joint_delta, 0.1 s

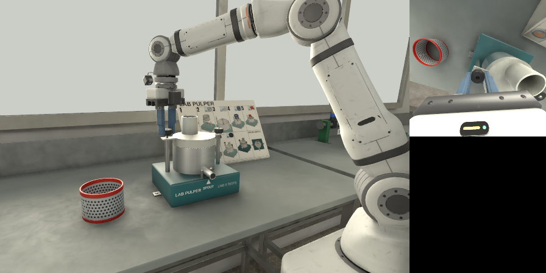R joints -38 22 81 0 77 -167, 496 343 202, 0 0 -100, 43 -90 0, 30. Torso joints 407. Camera -162 568 332, 86 -46 -21, -47 -88 2

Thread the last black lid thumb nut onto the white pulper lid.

R500500508500492520494
